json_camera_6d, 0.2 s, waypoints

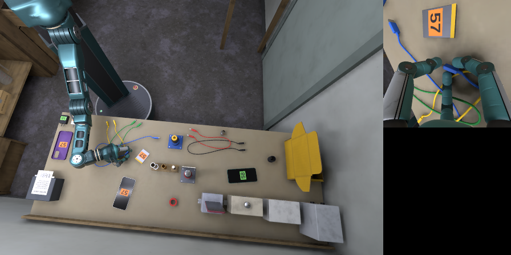R -357 137 1055, 49 7 87, -79 47 40, 22, tips 0 -19 153, 17 10 152, -17 10 152. Base. Camera 1072, 1 -30 -95
{"arm": {"position": [-0.357, 0.137, 1.055], "rotation": [0.380, 0.881, -0.281, -0.787, 0.468, 0.402], "gripper": 0.022, "thumb": [0.000, -0.019, 0.153], "index": [0.017, 0.010, 0.152], "middle": [-0.017, 0.010, 0.152]}, "base": [0.000, 0.000, 0.000]}

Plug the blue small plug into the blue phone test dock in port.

{"arm": {"position": [-0.357, 0.138, 1.058], "rotation": [0.374, 0.884, -0.280, -0.790, 0.462, 0.404], "gripper": 0.012, "thumb": [0.000, -0.013, 0.153], "index": [0.012, 0.008, 0.153], "middle": [-0.013, 0.007, 0.153]}, "base": [0.000, 0.000, 0.000]}
